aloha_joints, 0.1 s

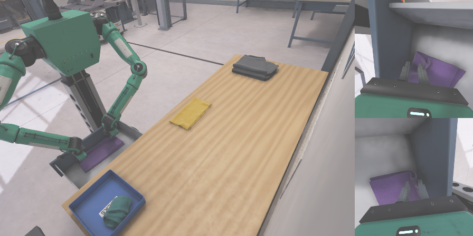R joints 53 54 -109 96 80 -63 -45, 320 -342 702, -45 0 -89, -89 0 45, 22. L joints 54 -2 -113 72 88 -65 -13, 318 -107 701, -45 -1 -89, 89 1 -45, 22. Torso joints 748. Base. Camera 1349 -467 1646, -52 53 -67, 77 63 -10
[0.946, -0.030, -1.968, 1.263, 1.535, -1.139, -0.231, 0.20, 0.918, 0.938, -1.898, 1.672, 1.390, -1.107, -0.778, 0.20, 0.748, 0.000, 0.000, 0.000]

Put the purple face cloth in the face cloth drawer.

[0.980, -0.019, -1.962, 1.307, 1.514, -1.145, -0.194, 0.22, 0.942, 0.960, -1.886, 1.708, 1.376, -1.117, -0.764, 0.22, 0.748, 0.000, 0.000, 0.000]
